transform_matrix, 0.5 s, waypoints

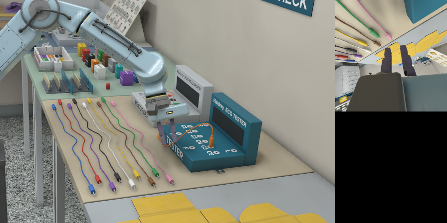R -158 -562 94, -45 -13 -88, -21 -95 25, 19. Base. Camera -1291 -114 659, 87 -34 -37, -34 -94 8
matrix: 0.865 -0.212 -0.455 -0.158 -0.300 -0.945 -0.130 -0.562 -0.402 0.249 -0.881 0.094; gripper: 0.019
base: 0.000 0.000 0.000

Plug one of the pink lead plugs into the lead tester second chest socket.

matrix: 0.614 0.125 -0.779 -0.180 0.075 -0.992 -0.100 -0.543 -0.786 0.002 -0.619 0.037; gripper: 0.018
